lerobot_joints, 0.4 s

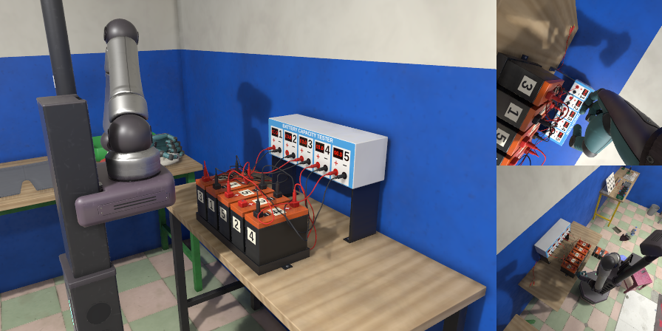R joints -74 43 14 125 -81 89 85, 287 224 1092, 58 -78 -23, 79 61 -5, 12, tips 17 28 106, 17 66 108, 7 44 74, -10 40 66, -22 39 60. Torso joints 829. Base. Camera -218 -1057 1502, 49 81 -32, 85 -53 -2
{"j1.pos": -73.5, "j2.pos": 43.4, "j3.pos": 14.2, "j4.pos": 124.9, "j5.pos": -80.5, "j6.pos": 89.0, "j7.pos": 85.1, "grip.pos": 12, "thumb_x.pos": 17.4, "thumb_y.pos": 28.2, "thumb_z.pos": 106.3, "index_x.pos": 17.4, "index_y.pos": 65.6, "index_z.pos": 107.6, "middle_x.pos": 6.7, "middle_y.pos": 43.9, "middle_z.pos": 73.8, "ring_x.pos": -9.8, "ring_y.pos": 40.4, "ring_z.pos": 65.8, "little_x.pos": -21.6, "little_y.pos": 39.0, "little_z.pos": 59.7, "t1.pos": 828.9, "forward.pos": 0.0, "left.pos": 0.0, "turn_left.pos": 0.0}

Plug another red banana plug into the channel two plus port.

{"j1.pos": -73.5, "j2.pos": 43.3, "j3.pos": 14.2, "j4.pos": 125.2, "j5.pos": -80.5, "j6.pos": 88.9, "j7.pos": 85.3, "grip.pos": 12, "thumb_x.pos": 17.0, "thumb_y.pos": 28.0, "thumb_z.pos": 106.3, "index_x.pos": 17.4, "index_y.pos": 65.7, "index_z.pos": 107.6, "middle_x.pos": 6.6, "middle_y.pos": 43.8, "middle_z.pos": 73.5, "ring_x.pos": -9.8, "ring_y.pos": 40.4, "ring_z.pos": 66.0, "little_x.pos": -20.6, "little_y.pos": 39.0, "little_z.pos": 59.1, "t1.pos": 828.9, "forward.pos": 1.8, "left.pos": 108.4, "turn_left.pos": -0.1}
